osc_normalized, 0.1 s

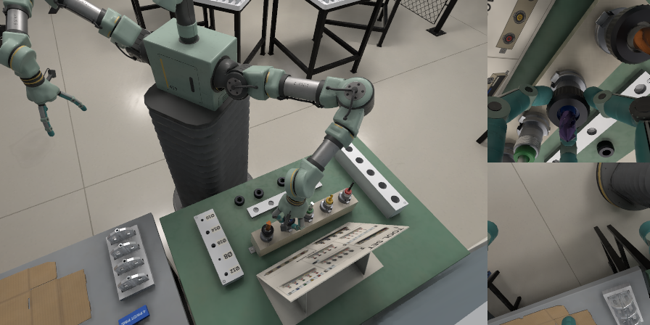R 397 -335 319, 0 0 -100, 0 100 0, 142, tips 0 -82 147, 71 41 147, -71 41 147. L 272 533 134, 0 0 -100, 55 -83 0, 35, tips 0 25 146, 23 -13 146, -22 -13 146. Base. Camera 724 598 1044, -52 -28 -80, -49 87 1

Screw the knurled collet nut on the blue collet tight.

[0.000, 0.000, 0.000, 0.000, 0.000, 0.000, -1.00, 0.000, 0.000, 0.000, 0.000, 0.000, 0.000, 0.000, 0.000, 0.000, 0.000, 0.000, 0.000, -0.001, 0.000, -0.091, 0.72, 0.000, -0.019, -0.007, -0.022, 0.013, -0.013, 0.022, 0.012, -0.012, 0.000, 0.000, 0.000]
